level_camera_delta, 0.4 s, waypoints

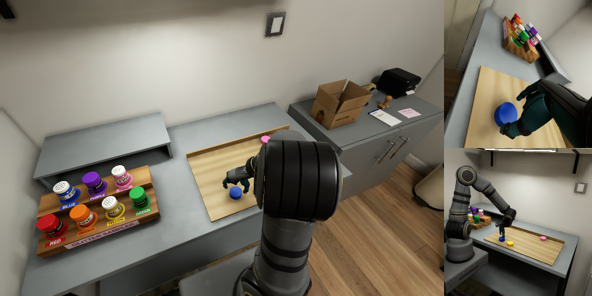R 46 589 390, 0 100 0, -96 0 29, 35, tips 12 6 104, 13 72 106, 5 36 62. Base. Camera 1485, 0 71 70, 100 0 0

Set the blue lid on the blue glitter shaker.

R501519501500500500485t500512500i500489500m500500500 B500500500
